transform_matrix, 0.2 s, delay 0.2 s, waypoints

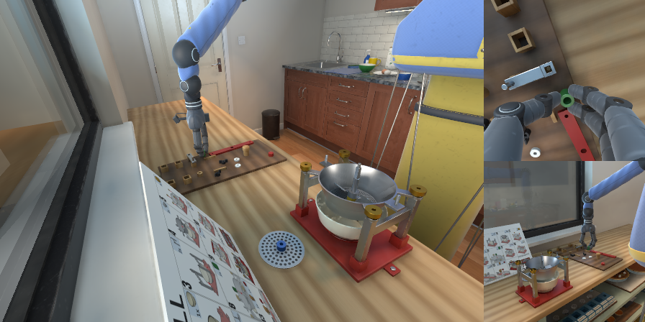R 738 -550 41, 0 0 -100, -49 -87 0, 9, tips 0 -16 175, 15 15 177, -15 16 177. Base. Camera 1030 261 455, -44 -75 -49, -84 54 -6
matrix: 0.870 -0.493 -0.001 0.738 -0.493 -0.870 0.001 -0.550 -0.001 -0.001 -1.000 0.041; gripper: 0.009; thumb: 0.000 -0.016 0.175; index: 0.015 0.015 0.177; middle: -0.015 0.016 0.177
base: 0.000 0.000 0.000

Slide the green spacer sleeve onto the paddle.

matrix: 0.870 -0.493 0.000 0.738 -0.493 -0.870 0.001 -0.550 -0.001 -0.001 -1.000 0.042; gripper: 0.000; thumb: 0.000 -0.006 0.170; index: 0.015 0.007 0.174; middle: -0.015 0.008 0.174
